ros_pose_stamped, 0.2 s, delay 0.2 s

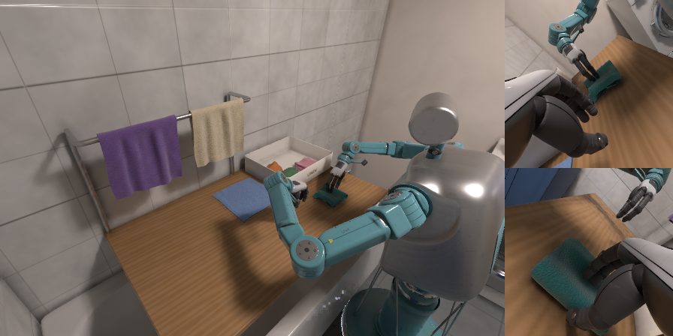R 465 -51 33, -1 19 -98, -3 98 19, 48, tips 15 15 124, 21 78 126, 4 78 125. L 462 230 102, 2 -24 -97, -8 97 -24, 28, tips 15 -25 124, 21 -68 125, 4 -69 125. Base. Camera -18 922 762, 64 -57 -51, -67 -74 -1
right_pose: {position: {x: 0.4654, y: -0.0509, z: 0.0328}, orientation: {x: 0.013, y: -0.995, z: -0.098, w: 0.003}}
right_gripper: {position: 0.0477}
right_thumb: {thumb_x: 0.0149, thumb_y: 0.0153, thumb_z: 0.1243}
right_index: {index_x: 0.0213, index_y: 0.0781, index_z: 0.1255}
right_middle: {middle_x: 0.0036, middle_y: 0.0780, middle_z: 0.1253}
left_pose: {position: {x: 0.4622, y: 0.2298, z: 0.1022}, orientation: {x: -0.039, y: 0.992, z: -0.122, w: 0.006}}
left_gripper: {position: 0.0284}
left_thumb: {thumb_x: 0.0149, thumb_y: -0.0252, thumb_z: 0.1244}
left_index: {index_x: 0.0212, index_y: -0.0684, index_z: 0.1254}
left_middle: {middle_x: 0.0040, middle_y: -0.0689, middle_z: 0.1249}
base: {forward: 0.0000, left: 0.0000, turn_left: 0.000}

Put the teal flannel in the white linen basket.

right_pose: {position: {x: 0.4654, y: -0.0507, z: 0.0211}, orientation: {x: 0.012, y: -0.995, z: -0.098, w: 0.003}}
right_gripper: {position: 0.0481}
right_thumb: {thumb_x: 0.0150, thumb_y: 0.0150, thumb_z: 0.1243}
right_index: {index_x: 0.0213, index_y: 0.0783, index_z: 0.1256}
right_middle: {middle_x: 0.0047, middle_y: 0.0787, middle_z: 0.1251}
left_thumb: {thumb_x: 0.0147, thumb_y: -0.0251, thumb_z: 0.1242}
left_index: {index_x: 0.0206, index_y: -0.0689, index_z: 0.1248}
left_middle: {middle_x: 0.0041, middle_y: -0.0684, middle_z: 0.1248}
base: {forward: 0.0002, left: 0.0001, turn_left: 0.000}
